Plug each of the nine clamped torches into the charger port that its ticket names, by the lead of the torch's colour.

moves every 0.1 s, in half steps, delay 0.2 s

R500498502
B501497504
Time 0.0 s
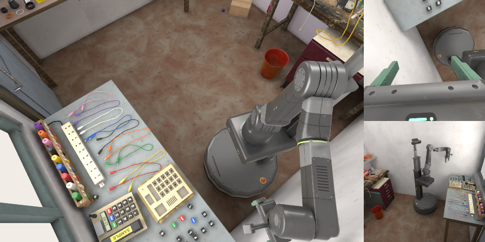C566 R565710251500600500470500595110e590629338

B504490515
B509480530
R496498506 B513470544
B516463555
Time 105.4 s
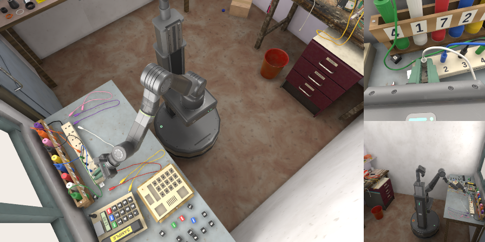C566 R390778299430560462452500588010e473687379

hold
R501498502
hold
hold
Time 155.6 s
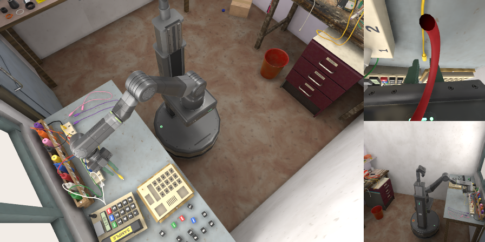C566 R413781306549579463560500580021e455698378

R501498502
hold
hold
hold
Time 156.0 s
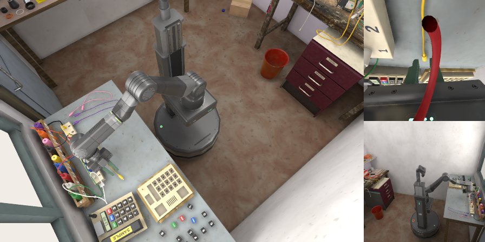C566 R413781306549579463560500580021e455698378

hold
R509502495
R518506487
R528518481
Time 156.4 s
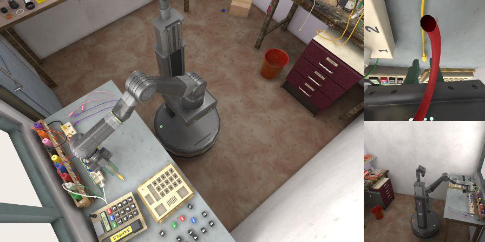C566 R413781306549579463560500580021e455698378

R531528478
R523526483
R509518492
R504510499
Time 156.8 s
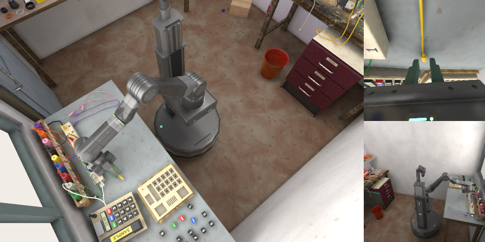C566 R419786302549579463560500580021e457698375

hold
R501500502
R500500500500502500479
hold
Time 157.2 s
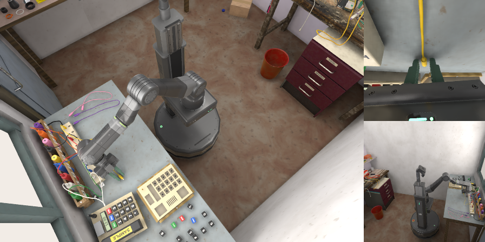C566 R420788301549579463560500580021e457699375

hold
hold
hold
hold
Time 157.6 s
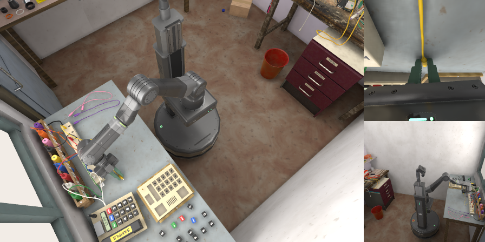C566 R419788301549578462561500579011e457699375

hold
hold
R501484502498500504500
R503468503497498508500
R505440506493494519500
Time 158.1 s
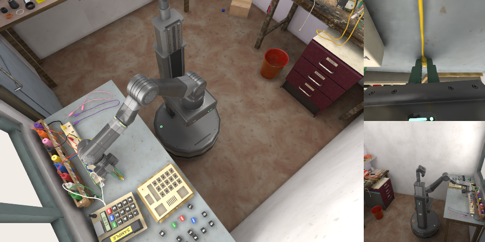C566 R419788301549579462561500579010e458698375

R505416509488490532500
R506390516486484549500
R507380520487480561500
R499380530486476570500
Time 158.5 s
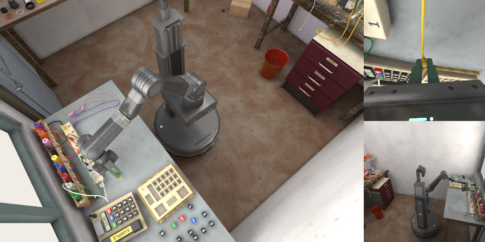C566 R420773303536584459555517582010e469686384

R487392543489474573500
R464416562496474575500
R443442578503476574500
R423472589513480568500
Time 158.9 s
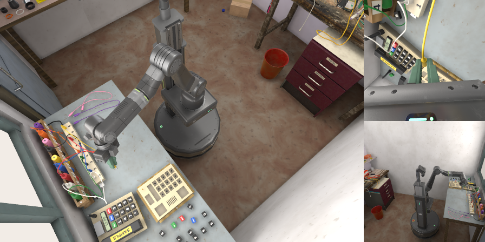C566 R418748310497589454521546586010e488672401

R406490591519482563500
R389500571522482560500
R377502547522480557500
R370502511524478553500
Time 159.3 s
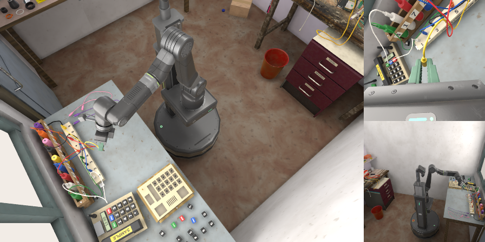C566 R400742329461582459484538591010e492670409

R365502484520480548500
R367510464517482541500
R373518456513486534500
R393526452508492522500
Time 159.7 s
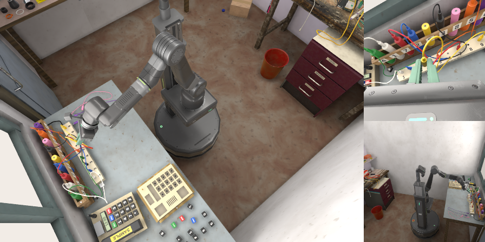C566 R371743330438569463459512590010e478676399

R415532456503498513500
R443528467501500507500
R467522480
R486510493
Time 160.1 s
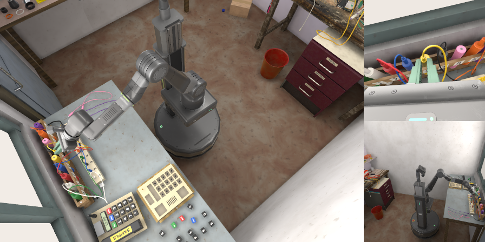C566 R350748320431562463453500588010e464686388

hold
hold
hold
hold
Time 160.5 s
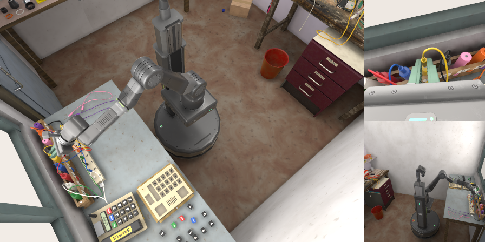C566 R347750318430562463453500588010e463688387

hold
R500500500
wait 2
R503498500
hold
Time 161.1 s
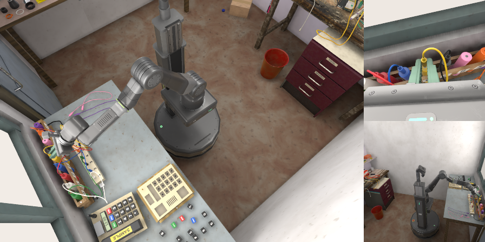C566 R347750318431562463453500588010e462688387

hold
R502502499
R500506500
R500508500
R501510502
R503516500
R503522500
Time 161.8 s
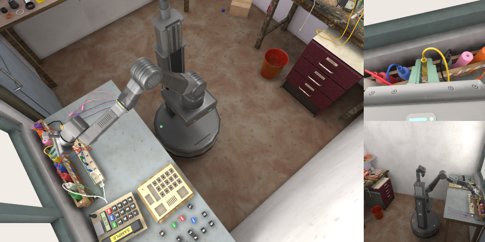C566 R346752318431562463453500588010e462688387

R503528500500500500500
R503534500
R502538499
R502540499
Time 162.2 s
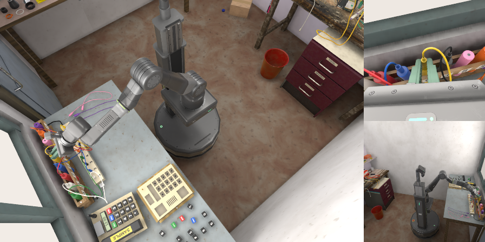C566 R346753318429559462453500588010e461689386

R502524499
R503512500
R503502500
R503494500
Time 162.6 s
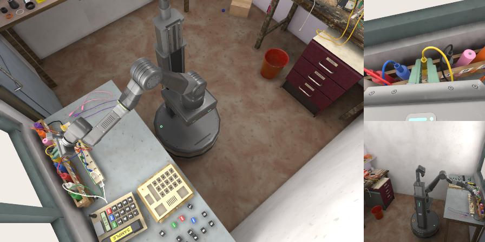C566 R346755318429559462453500588010e461689386

hold
R503492500
hold
hold
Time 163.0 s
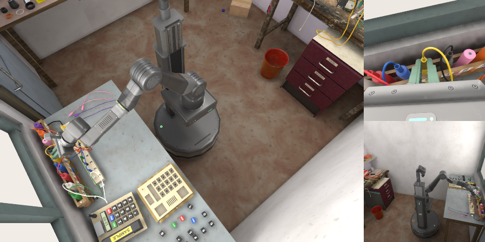C566 R346755318430561463453500588010e461689386

R503498500
hold
hold
hold
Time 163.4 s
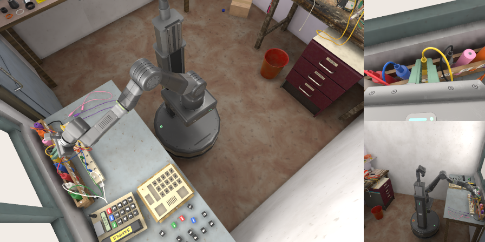C566 R346755318430561463453500588010e461689386

hold
hold
hold
hold
R503498500500500500511
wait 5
R504498502
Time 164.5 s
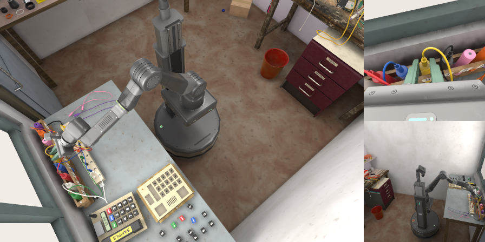C566 R346754318430561463453500588021e461689386

R514492507
R529482515500498500500
R552474527500498497500
R572472538499500493500
R591470548494504490500
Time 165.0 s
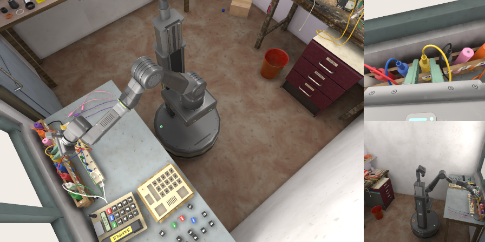C566 R349753319431561463453500588021e464687388

R599474555487508485500
R590484552479516481500
R570498551471526475500
R544512555457540465500
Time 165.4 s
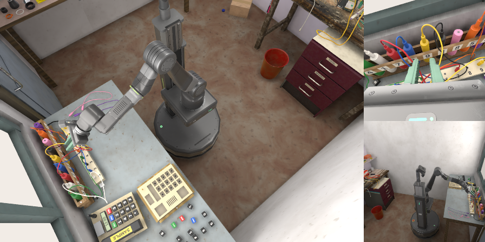C566 R370746331435565461457511590021e481674403

R521518561448552458500
R502522561444560456500
R493524559444564456500
R487526559445564457500
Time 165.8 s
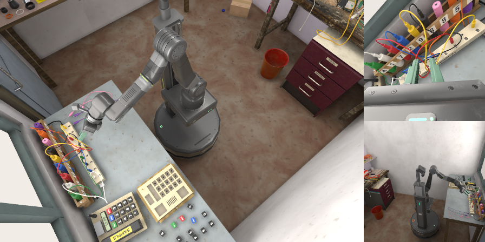C566 R378749343439568459495549587021e486671410

R483526557444564459500
R479526555444566459500
R476528555445566460500
R474530556445566460500
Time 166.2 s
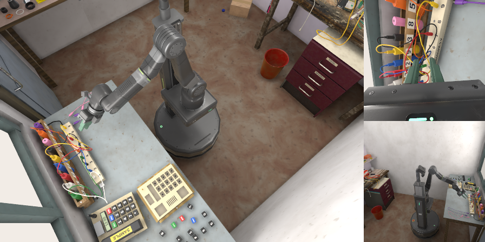C566 R374755356441569458551572548021e484671413

R473532555445566460500
R469534553445566463500
R468540551445566463500
R463546550446566462500
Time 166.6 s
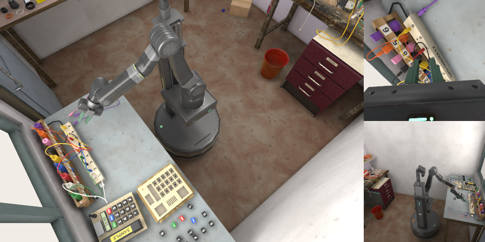C566 R368762368441570458580558484021e478672414

R461550547450562463500
R460554537457554468500
R462552527466544476500
R473540515479528484500
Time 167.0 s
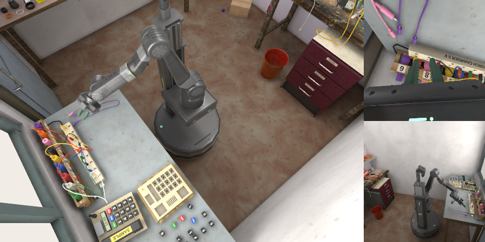C566 R359773378441570459570518430021e467677415

R484524509489514491500
R495510504496506495500
hold
hold
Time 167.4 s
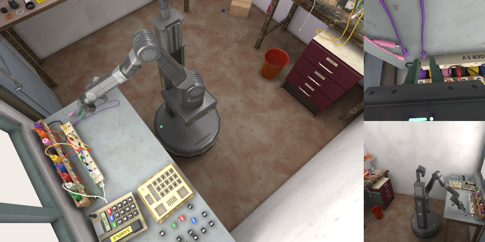C566 R353781381442571460556500417021e460680414

hold
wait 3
R503496497
hold
hold
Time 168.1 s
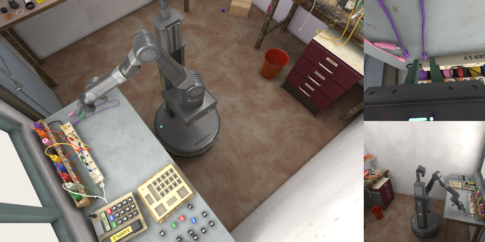C566 R354781381442571460556500417021e460680414

R500500500
R493502495
R484506487
R472518479501500502500
R466528476
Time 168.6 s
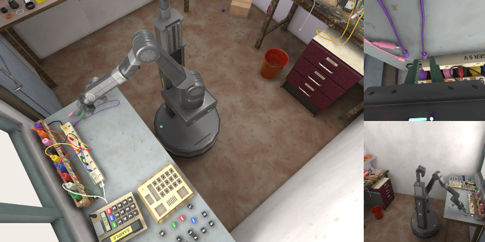C566 R352781380441571460556500417021e459681413

R477526483
R492518494
R502510499
hold
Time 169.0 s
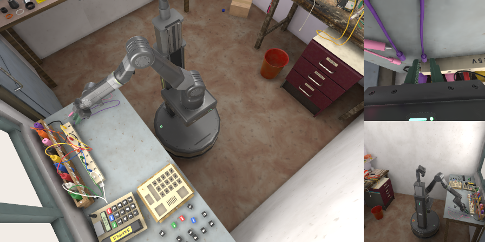C566 R346787376441571461556500417021e452685410

hold
R503498500500500500479
hold
hold
hold
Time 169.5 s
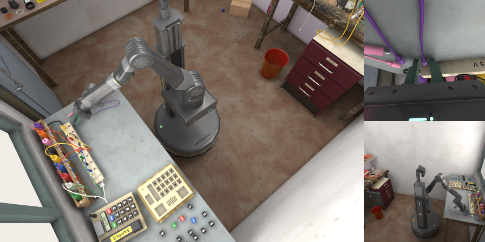C566 R346787376441571461556500417021e452686410

hold
hold
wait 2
R504486502500498503500
R510472502504494507500
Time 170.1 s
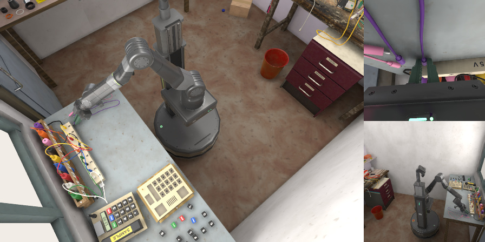C566 R346787376441571461556500417010e452685410

R521456503516478515500
R533446501531462524500
R541450499543448532500
R545462491551436535500
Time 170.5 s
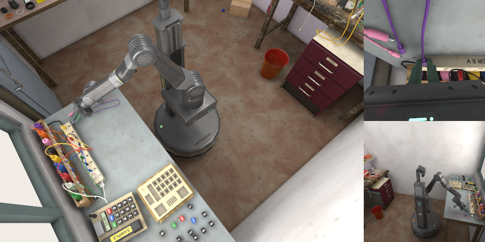C566 R350779377440569460567517428010e459681412

R541470483555430537500
R536478477557428538500
R533482474555428540500
R531486471552428540500
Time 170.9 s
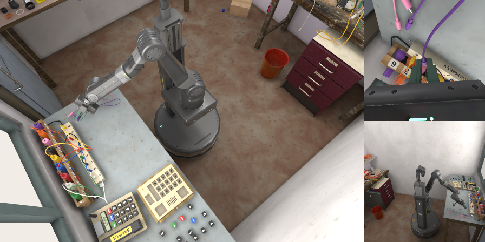C566 R359772374442569457580557483010e467676413

R528486468552428540500
R525490468552428540500
R525490468551428541500
R525490465551426541500
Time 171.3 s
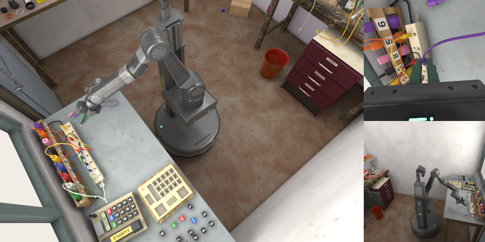C566 R364770367445570454551571548010e471675413

R521490463549426542500
R517492462548426543500
R510494460547426546500
R502494453545428546500
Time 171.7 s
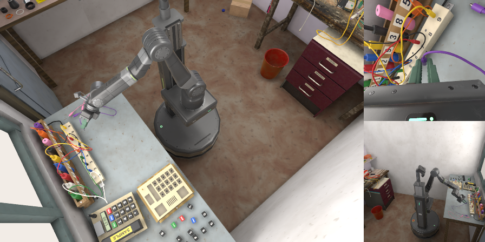C566 R369768359449571451491552585010e473674411

R486496449539436543500
R469502445534444540500
R456516443527456532500
R451528449519468523500
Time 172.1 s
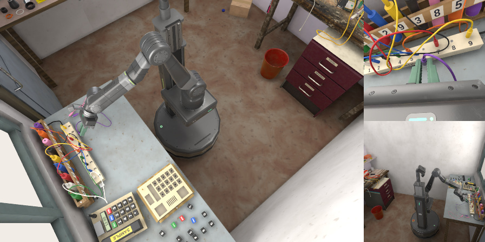C566 R365768348452570448438515577010e469677406

R467530468512480511500
R485526486505492503500
R497512497
R502502499
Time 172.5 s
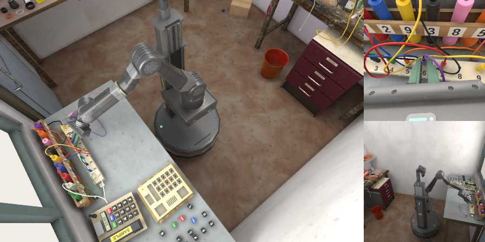C566 R358774341453571447426500567010e460684400

hold
hold
R503490500503498503500
R503480500503496503500
R503474500
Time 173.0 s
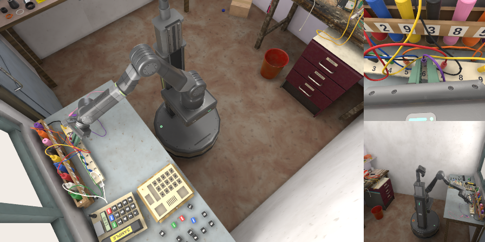C566 R357774341453571448425499566010e460684400

R502474499
R503478500
R504486502
R503492500
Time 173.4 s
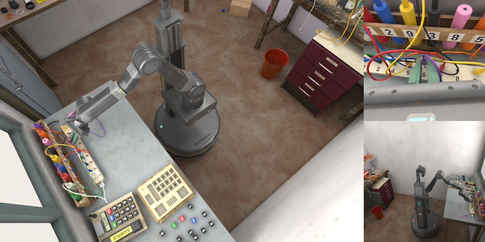C566 R358769340453571448424499566010e462682401

hold
hold
hold
R512498511500500503500
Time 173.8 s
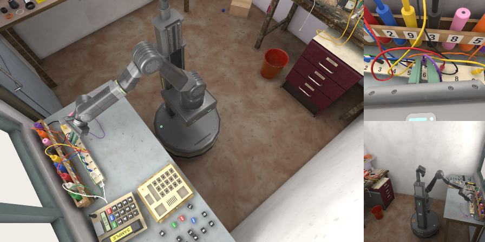C566 R358768341453571447425499566010e462682401

R523498520
R530500529
R533506532
R528516529
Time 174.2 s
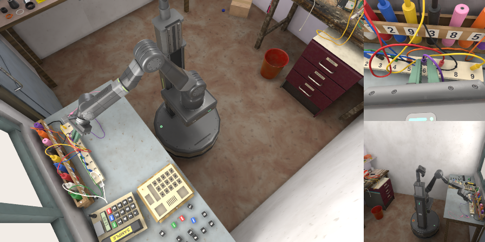C566 R361768343452570447425498566010e464681402

R520524520
R506526508
R495522494
R484514482
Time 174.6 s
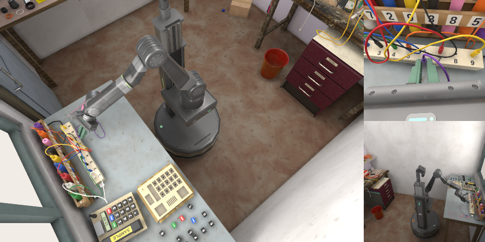C566 R365773349452570447425498566010e466679405

R478504474
R477500473
R478498474
R483498480
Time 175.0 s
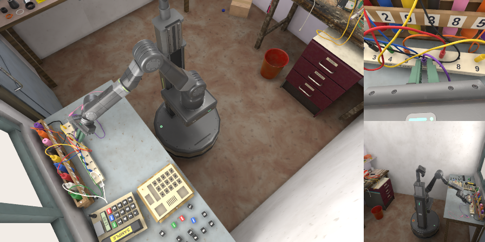C566 R361775344453571448424498566010e462682402

R490498488
R496496493
hold
hold
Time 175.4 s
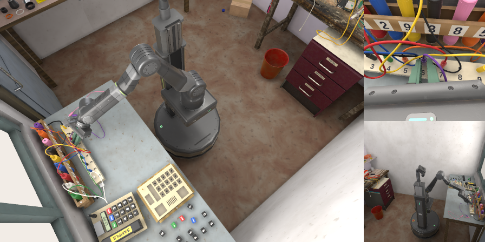C566 R358775341452571447425498566010e460684400

hold
R503498500499502498500
R503500500
R502504499
R502510499502500499500
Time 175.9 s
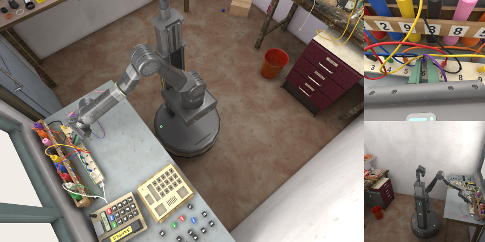C566 R358775341452571447425499566010e460684400

R503516500
R503522500
R503528500
R503532500
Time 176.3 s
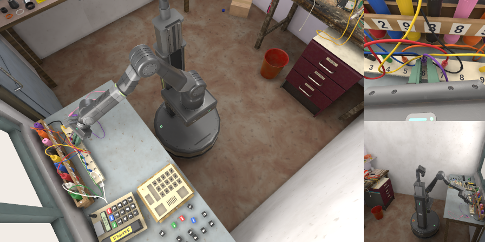C566 R358777341452570447425499566010e459684399

R503538500
R503536500
R503522500
R503512500
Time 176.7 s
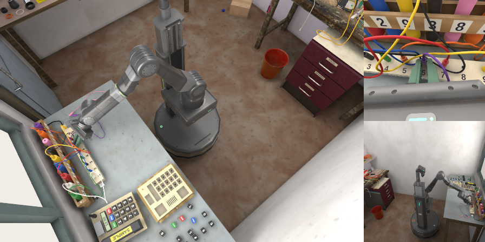C566 R358779341451569446425499566010e458685399

R503502500
R503494500
R503492500
hold
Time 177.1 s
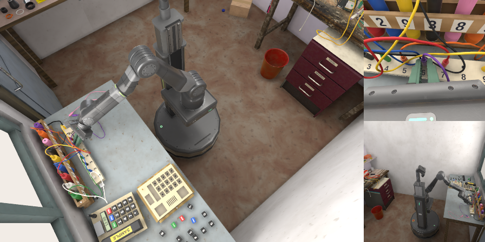C566 R358779341453571448425499566010e459685399

hold
R503498500
hold
hold
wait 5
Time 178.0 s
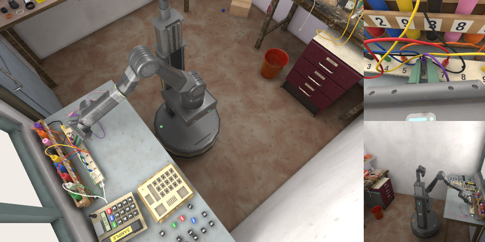C566 R358779341453571448425499566010e459685399

R503498500500500500510
R503498500500500500506
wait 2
R504498502
R511488509
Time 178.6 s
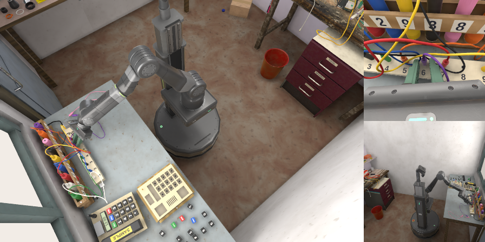C566 R358779341453571448425499566016e459685399

R522476523
R539462543503500503500
R552454558505498506500
R561450566509494511500
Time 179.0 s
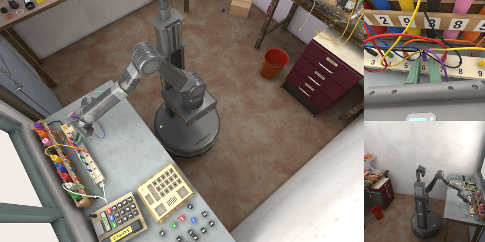C566 R362774346452571448425498566016e464680403

R559454566516486515500
R542468556528474523500
R522484547540464529500
R501498544552454537500
